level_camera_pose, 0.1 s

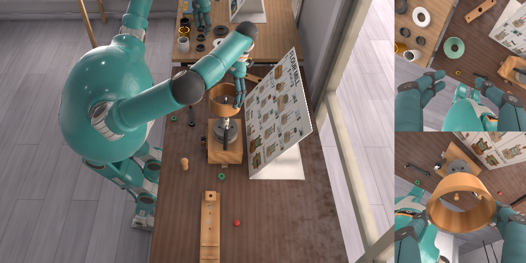R 70 885 863, -27 94 -22, 62 -1 -78, 110, tips 0 -63 147, 12 64 148, -12 64 148. L -6 876 1252, 0 100 -1, 40 -1 -92, 54, tips 0 36 145, 12 -35 146, -12 -35 147. Base. Camera 1221, -3 79 62, 100 3 0
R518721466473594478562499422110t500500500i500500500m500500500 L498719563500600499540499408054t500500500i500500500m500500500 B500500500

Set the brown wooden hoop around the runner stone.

R518723467473594478562500422095t500525502i500479503m500479503 Lt500501500
